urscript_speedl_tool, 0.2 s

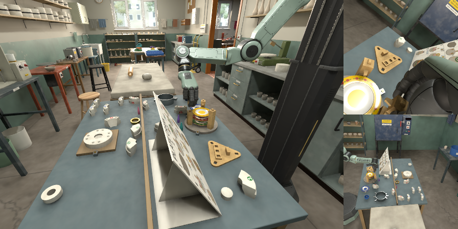R 99 347 768, 0 100 0, 20 0 -98, 21, tips 20 36 148, 31 76 150, 8 76 149, -14 51 67. Base. Camera 501, 0 48 88, 100 1 0

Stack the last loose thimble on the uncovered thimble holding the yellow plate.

speedl(in_tool([0.000, 0.000, 0.000, 0.00, 0.00, 0.00]), a=5)
rq_move(242)
set_thumb([0.000, 0.000, 0.000])
set_index([0.000, 0.000, 0.000])
set_middle([0.000, 0.000, 0.000])
set_ring([0.000, 0.000, 0.000])
set_base([0.000, 0.000, 0.00])
